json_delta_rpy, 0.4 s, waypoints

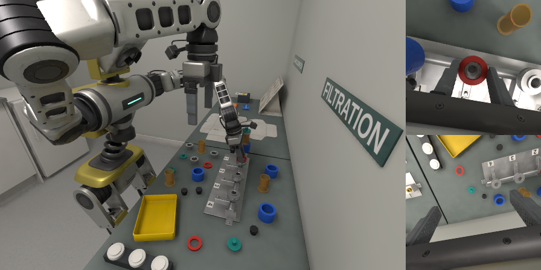R 391 -103 425, 0 0 -100, 0 100 0, 110. L 481 209 108, 34 0 -94, 1 -100 0, 44. Base. Camera 534 -532 594, -27 84 -46, 95 31 1

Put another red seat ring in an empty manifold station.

{"right": {"position": {"x": 0.0, "y": 0.1, "z": 0.0}}, "left": {"position": {"x": -2.6, "y": 0.0, "z": 4.5}, "grip": 0.55}}
